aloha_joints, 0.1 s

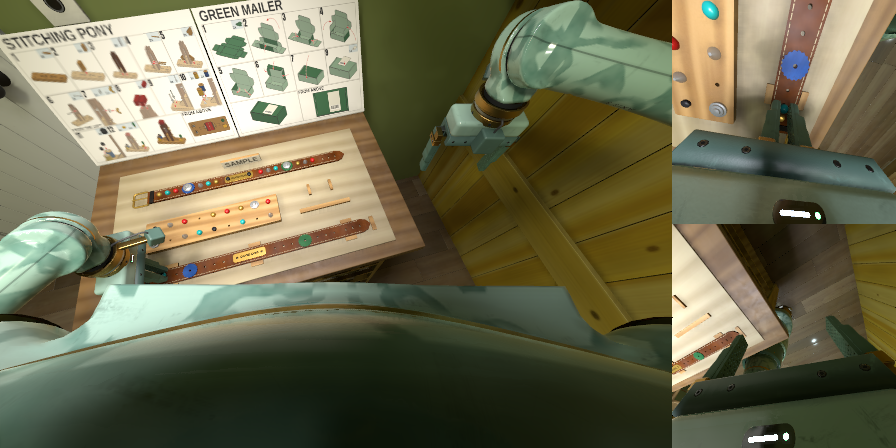R joints 87 55 -86 118 121 -110 98, 408 -240 1028, -1 0 -100, 0 -100 0, 110. L joints -44 56 22 136 85 -104 -15, 208 400 888, -1 0 -100, -96 -28 1, 12. Torso joints 385. Base. Camera 109 0 1398, 40 0 -91, 0 -100 0
[-0.772, 0.983, 0.392, 2.368, 1.489, -1.807, -0.255, 0.10, 1.515, 0.966, -1.498, 2.053, 2.108, -1.914, 1.703, 1.00, 0.385, 0.000, 0.000, 0.000]

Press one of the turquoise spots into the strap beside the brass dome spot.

[-0.757, 0.966, 0.356, 2.347, 1.449, -1.786, -0.277, 0.00, 1.515, 0.966, -1.498, 2.054, 2.108, -1.914, 1.703, 1.00, 0.385, 0.000, 0.000, 0.000]
